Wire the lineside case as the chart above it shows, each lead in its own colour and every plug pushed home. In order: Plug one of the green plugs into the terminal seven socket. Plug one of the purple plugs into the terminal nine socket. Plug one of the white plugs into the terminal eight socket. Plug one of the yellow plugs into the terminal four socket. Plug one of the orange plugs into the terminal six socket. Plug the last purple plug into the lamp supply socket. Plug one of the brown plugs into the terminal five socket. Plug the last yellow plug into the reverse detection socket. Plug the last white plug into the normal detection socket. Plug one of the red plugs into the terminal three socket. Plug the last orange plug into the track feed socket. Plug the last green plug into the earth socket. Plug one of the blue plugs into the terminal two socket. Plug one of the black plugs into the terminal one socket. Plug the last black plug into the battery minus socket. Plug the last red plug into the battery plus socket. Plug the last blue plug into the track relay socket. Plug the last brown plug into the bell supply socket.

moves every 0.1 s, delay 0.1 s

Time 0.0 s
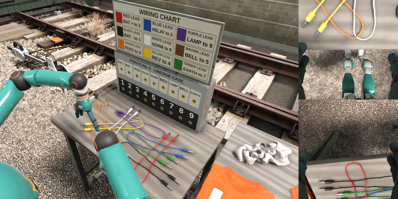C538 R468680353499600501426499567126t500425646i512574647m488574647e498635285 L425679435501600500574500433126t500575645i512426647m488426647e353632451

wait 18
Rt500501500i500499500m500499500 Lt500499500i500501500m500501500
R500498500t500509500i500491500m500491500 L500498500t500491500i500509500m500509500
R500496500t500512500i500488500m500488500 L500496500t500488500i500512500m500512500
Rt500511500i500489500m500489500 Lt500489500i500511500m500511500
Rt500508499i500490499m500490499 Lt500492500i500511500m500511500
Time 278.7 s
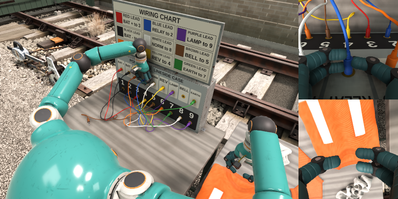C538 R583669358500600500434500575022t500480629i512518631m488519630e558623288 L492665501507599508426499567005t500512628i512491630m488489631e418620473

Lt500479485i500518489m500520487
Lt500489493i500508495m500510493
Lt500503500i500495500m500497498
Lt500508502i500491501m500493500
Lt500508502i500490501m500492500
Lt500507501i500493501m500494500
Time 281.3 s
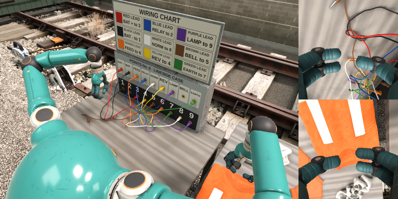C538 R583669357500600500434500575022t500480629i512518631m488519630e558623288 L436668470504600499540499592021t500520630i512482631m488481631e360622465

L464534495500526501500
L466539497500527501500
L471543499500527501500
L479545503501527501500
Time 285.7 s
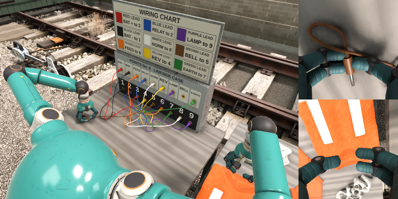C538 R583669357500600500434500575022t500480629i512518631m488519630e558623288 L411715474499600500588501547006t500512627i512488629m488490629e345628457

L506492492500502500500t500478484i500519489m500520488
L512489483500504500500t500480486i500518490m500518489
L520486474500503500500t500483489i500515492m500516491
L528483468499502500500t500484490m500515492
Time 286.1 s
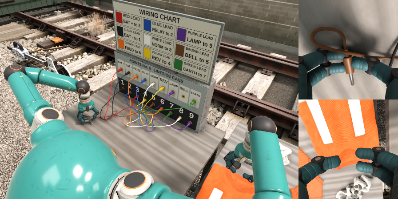C538 R583669357500600500434500575022t500480629i512518631m488519630e558623288 L415711469499600500590501544006t500512628i512488630m488490630e345627457

L534483468499498501500e526501522
L537485470499492501500e536502526
L539485471500487501500
L538486470499484501500
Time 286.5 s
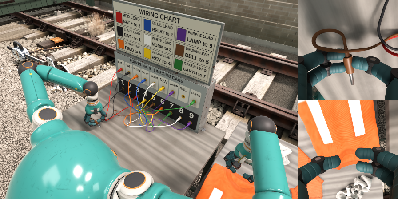C538 R583669357500600500434500575022t500480629i512518631m488519630e558623288 L430704455498600499587502550006t500512628i512488630m488490630e357628466

L538485472499482501500t500481487i500517490m500518489
L539484474499481501500t500479484i500519488m500519487
L541482477499479501500t500477482i500521487m500521486e553494513
L542481479498478501500e551491507
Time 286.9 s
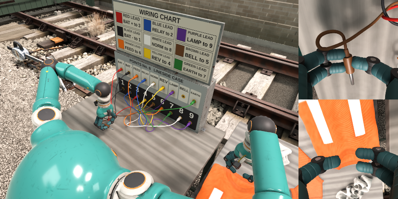C538 R583669358500600500434500575022t500480629i512518631m488519630e558623288 L449696442497600497567505575006t500512628i512488630m488490630e385628477

L542480481498477502500e550491503
L542480483498476502500e547490499
L543479485497475501500e542488495
L543479486497475500500
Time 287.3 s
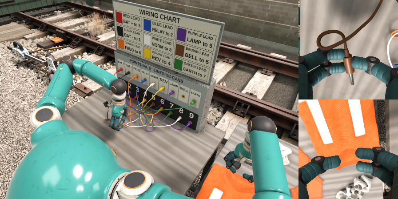C538 R583669358500600500434500575022t500480629i512518631m488519630e558623288 L466688434496600493540508591006t500512628i512489630m488490630e402625477

L544479488497474500500
L545479491497474500500
L545478494496474500500
L545478497496473499500
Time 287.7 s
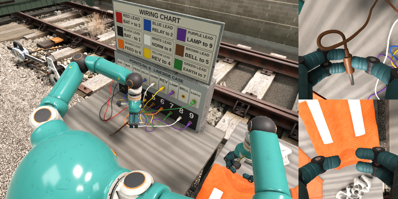C538 R583669357500600500434500575022t500480629i512518631m488519630e558623288 L488677429500599485496515599006t500512628i512489630m488490630e422619472

L544478501497472498500
L544478504497472498500
L546479509497472498500t500479485i500519489m500519488
L546481514497473498500t500481487i500517490m500518489
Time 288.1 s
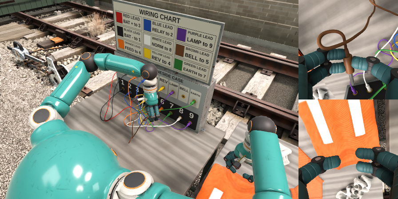C538 R583669357500600500434500575022t500480629i512518631m488519630e558623288 L509667431509598482456520587006t500512628i512488630m488490630e433615466

L542487520498476498500t500479484i500519488m500520487
L538493527498479498500t500477482i500521486m500521486
L534498532499483498500
L532502535499485498500
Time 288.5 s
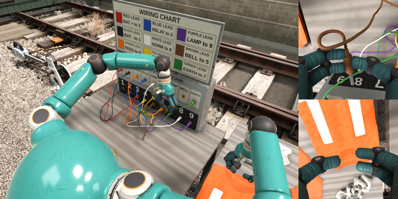C538 R583669357500600500434500575022t500480629i512518631m488519630e558623288 L524663440516597482432524570006t500512628i512489630m488490630e440615461

L526505530500490498500
L518506523500494498500
L509503513t500478483i500520487
L503501504t500481486i500517489m500518489
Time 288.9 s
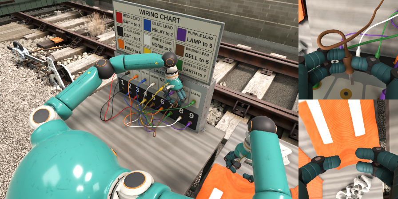C538 R583669357500600500434500575022t500480629i512518631m488519630e558623288 L535665452520596483424526559006t500512628i512489630m488490630e448619457

L500500500501500500500t500483489i500515491m500516491
hold
hold
hold
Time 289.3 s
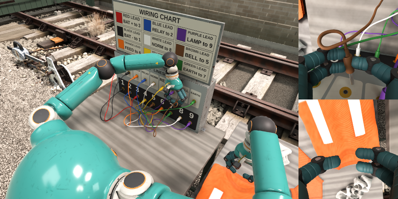C538 R583669357500600500434500575022t500480629i512518631m488519630e558623288 L535665452520597484424526559006t500512629i512488630m488490631e449619457

L503499503501506499500
L506498505501512499500
L507499506501513499500
L507499506502512499500
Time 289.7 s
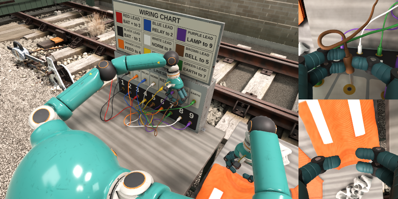C538 R583669357500600500434500575022t500480629i512518631m488519630e558623288 L536664453519597483431526568006t500513629i512489630m488490631e451620455

L506500507501508499500
L506501508501503499500
L507501510502499498500
L509500510503498497500
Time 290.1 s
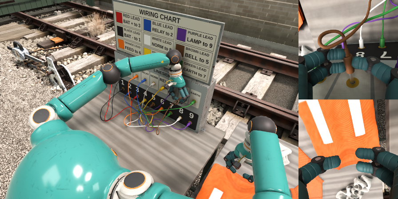C538 R583669357500600500434500575022t500480629i512518631m488519630e558623288 L539665457520597483438526574006t500513629i512488630m488490631e456622451

L510499511505498497500
L511499514506498496500t500480486i500518490m500518489
L512499515504499496500t500478483i500519488m500520487
L513499518t500476481i500521486m500521485
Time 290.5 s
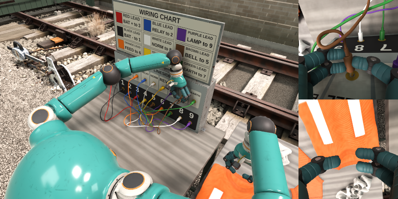C538 R582669357500600500433500575022t500480629i512518631m488519630e558623288 L541664459523597489438523575006t500513629i512488630m488491631e457622450

L513500518502498498500
hold
L505499507
L503499504
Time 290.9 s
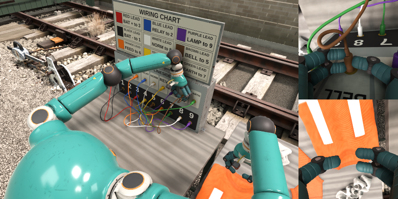C538 R582669357500600500433500575022t500480629i512518631m488519630e558623288 L543665462525596491438523575006t500513629i512489630m488491631e458623449

L502499502499500500500
L501499501498500501500
L501499501
hold
